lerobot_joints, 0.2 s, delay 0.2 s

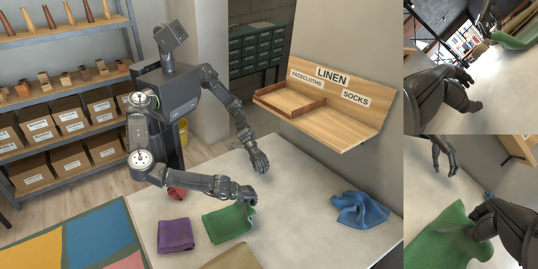R joints 68 43 -84 78 106 -40 -44, 590 -141 94, 6 12 -99, 44 89 13, 8, tips 13 31 102, 17 52 105, 3 52 104, -11 48 103, -23 49 92. L joints 18 35 -46 108 3 -35 37, 523 71 58, 42 -22 -88, -78 41 -47, 40, tips 12 -13 105, 18 -65 105, 3 -66 105, -11 -66 102, -23 -68 92. Torso joints 716. Base. Camera 921 -705 907, -57 58 -58, 75 66 -8
{"right_j1.pos": 67.8, "right_j2.pos": 42.5, "right_j3.pos": -83.9, "right_j4.pos": 77.7, "right_j5.pos": 105.9, "right_j6.pos": -40.5, "right_j7.pos": -44.4, "right_grip.pos": 10, "right_thumb_x.pos": 13.0, "right_thumb_y.pos": 31.1, "right_thumb_z.pos": 102.4, "right_index_x.pos": 17.3, "right_index_y.pos": 51.6, "right_index_z.pos": 104.7, "right_middle_x.pos": 3.0, "right_middle_y.pos": 52.5, "right_middle_z.pos": 104.5, "right_ring_x.pos": -10.9, "right_ring_y.pos": 48.4, "right_ring_z.pos": 102.6, "right_little_x.pos": -23.2, "right_little_y.pos": 49.4, "right_little_z.pos": 92.1, "left_j1.pos": 17.7, "left_j2.pos": 34.6, "left_j3.pos": -46.2, "left_j4.pos": 108.2, "left_j5.pos": 3.3, "left_j6.pos": -35.0, "left_j7.pos": 37.3, "left_grip.pos": 49, "left_thumb_x.pos": 12.3, "left_thumb_y.pos": -13.2, "left_thumb_z.pos": 104.7, "left_index_x.pos": 18.1, "left_index_y.pos": -65.4, "left_index_z.pos": 105.4, "left_middle_x.pos": 3.1, "left_middle_y.pos": -65.6, "left_middle_z.pos": 105.2, "left_ring_x.pos": -10.8, "left_ring_y.pos": -65.6, "left_ring_z.pos": 102.3, "left_little_x.pos": -23.4, "left_little_y.pos": -67.8, "left_little_z.pos": 91.8, "t1.pos": 716.4, "forward.pos": 0.0, "left.pos": 0.0, "turn_left.pos": 0.0}

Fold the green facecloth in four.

{"right_j1.pos": 57.4, "right_j2.pos": 53.1, "right_j3.pos": -73.0, "right_j4.pos": 83.0, "right_j5.pos": 120.3, "right_j6.pos": -39.0, "right_j7.pos": -62.4, "right_grip.pos": 1, "right_thumb_x.pos": 13.7, "right_thumb_y.pos": 34.9, "right_thumb_z.pos": 101.4, "right_index_x.pos": 17.2, "right_index_y.pos": 47.7, "right_index_z.pos": 103.6, "right_middle_x.pos": 3.1, "right_middle_y.pos": 50.8, "right_middle_z.pos": 103.8, "right_ring_x.pos": -10.8, "right_ring_y.pos": 48.1, "right_ring_z.pos": 102.5, "right_little_x.pos": -23.1, "right_little_y.pos": 49.4, "right_little_z.pos": 92.1, "left_j1.pos": 17.8, "left_j2.pos": 34.6, "left_j3.pos": -46.2, "left_j4.pos": 108.3, "left_j5.pos": 3.3, "left_j6.pos": -35.1, "left_j7.pos": 37.3, "left_grip.pos": 50, "left_thumb_x.pos": 12.4, "left_thumb_y.pos": -13.3, "left_thumb_z.pos": 104.7, "left_index_x.pos": 18.0, "left_index_y.pos": -64.8, "left_index_z.pos": 105.4, "left_middle_x.pos": 3.1, "left_middle_y.pos": -65.7, "left_middle_z.pos": 105.2, "left_ring_x.pos": -10.8, "left_ring_y.pos": -65.8, "left_ring_z.pos": 102.3, "left_little_x.pos": -23.4, "left_little_y.pos": -67.2, "left_little_z.pos": 91.7, "t1.pos": 716.2, "forward.pos": 0.0, "left.pos": 0.0, "turn_left.pos": 0.0}
